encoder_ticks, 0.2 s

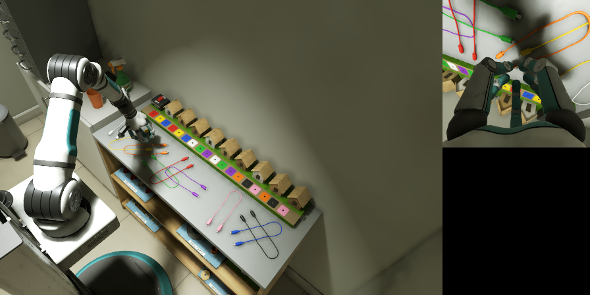R joints -37 49 97 -32 39 16, 551 266 95, 20 -27 -94, 68 73 -6, 27, tips 0 -22 147, 20 -7 146, 13 17 146, -13 18 146, -20 -6 146. Torso joints 774. Base. Camera 17 -603 1203, 51 39 -77, 66 -75 6
1626,2601,3154,1679,2491,2228,27,0,-22,147,20,-7,146,13,17,146,-13,18,146,-20,-6,146,774,0,0,2048

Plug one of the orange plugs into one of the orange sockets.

1610,2606,3155,1606,2502,2042,28,0,-22,147,20,-7,146,13,17,147,-13,18,147,-21,-6,147,774,0,0,2048
